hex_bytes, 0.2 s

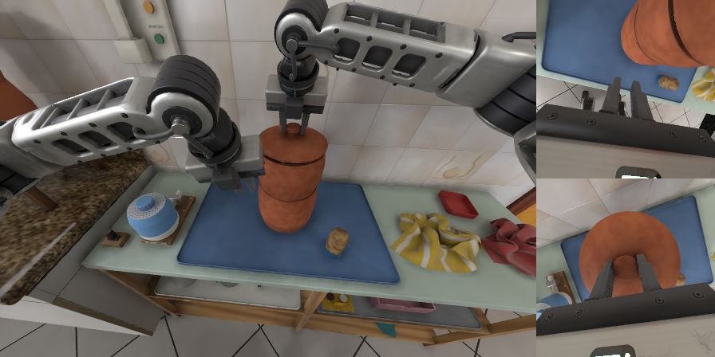R 61 201 404, 8 91 41, 98 0 -18, 35. L -47 258 258, 17 93 32, 98 -17 -1, 17. Base. Camera 1346, 0 68 74, 100 0 0

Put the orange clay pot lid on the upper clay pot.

7D180285E800800800FFF800800800800800800D89800800800
